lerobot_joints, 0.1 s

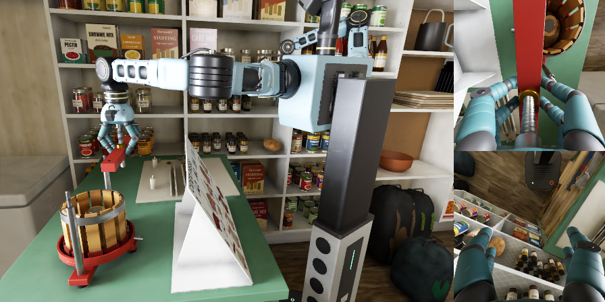R joints -20 146 35 122 -42 67 139, 376 -165 358, 0 0 -100, 0 100 0, 112, tips 19 -66 131, 19 66 131, -19 66 131, -19 -66 131. L joints 83 116 -83 96 -87 90 41, 259 624 260, 0 0 -100, 49 87 0, 25, tips 19 20 130, 19 -21 130, -19 -21 130, -19 20 130. Torso joints 875. Base. Camera -520 825 507, 76 -57 -31, -59 -81 3
{"right_j1.pos": -19.7, "right_j2.pos": 146.2, "right_j3.pos": 35.2, "right_j4.pos": 121.7, "right_j5.pos": -42.4, "right_j6.pos": 67.1, "right_j7.pos": 139.3, "right_grip.pos": 100, "right_thumb_x.pos": 18.6, "right_thumb_y.pos": -65.9, "right_thumb_z.pos": 131.2, "right_index_x.pos": 18.6, "right_index_y.pos": 65.7, "right_index_z.pos": 131.2, "right_middle_x.pos": -18.6, "right_middle_y.pos": 65.7, "right_middle_z.pos": 131.2, "right_ring_x.pos": -18.6, "right_ring_y.pos": -65.7, "right_ring_z.pos": 131.2, "left_j1.pos": 83.0, "left_j2.pos": 115.7, "left_j3.pos": -82.7, "left_j4.pos": 96.3, "left_j5.pos": -86.7, "left_j6.pos": 90.4, "left_j7.pos": 41.4, "left_grip.pos": 22, "left_thumb_x.pos": 18.6, "left_thumb_y.pos": 20.0, "left_thumb_z.pos": 129.6, "left_index_x.pos": 18.6, "left_index_y.pos": -21.3, "left_index_z.pos": 130.4, "left_middle_x.pos": -18.6, "left_middle_y.pos": -21.2, "left_middle_z.pos": 130.3, "left_ring_x.pos": -18.6, "left_ring_y.pos": 20.1, "left_ring_z.pos": 130.3, "t1.pos": 874.6, "forward.pos": 0.0, "left.pos": 0.0, "turn_left.pos": 0.0}

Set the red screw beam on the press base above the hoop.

{"right_j1.pos": -19.7, "right_j2.pos": 146.0, "right_j3.pos": 35.0, "right_j4.pos": 121.8, "right_j5.pos": -42.5, "right_j6.pos": 67.0, "right_j7.pos": 139.3, "right_grip.pos": 100, "right_thumb_x.pos": 18.6, "right_thumb_y.pos": -65.8, "right_thumb_z.pos": 131.2, "right_index_x.pos": 18.6, "right_index_y.pos": 65.7, "right_index_z.pos": 131.2, "right_middle_x.pos": -18.6, "right_middle_y.pos": 65.7, "right_middle_z.pos": 131.2, "right_ring_x.pos": -18.6, "right_ring_y.pos": -65.7, "right_ring_z.pos": 131.2, "left_j1.pos": 84.1, "left_j2.pos": 117.4, "left_j3.pos": -80.6, "left_j4.pos": 85.8, "left_j5.pos": -87.6, "left_j6.pos": 94.0, "left_j7.pos": 28.6, "left_grip.pos": 9, "left_thumb_x.pos": 18.6, "left_thumb_y.pos": -4.5, "left_thumb_z.pos": 117.3, "left_index_x.pos": 18.6, "left_index_y.pos": 17.6, "left_index_z.pos": 107.4, "left_middle_x.pos": -18.6, "left_middle_y.pos": 17.3, "left_middle_z.pos": 107.6, "left_ring_x.pos": -18.6, "left_ring_y.pos": -18.7, "left_ring_z.pos": 106.4, "t1.pos": 874.8, "forward.pos": 0.0, "left.pos": 0.0, "turn_left.pos": 0.0}
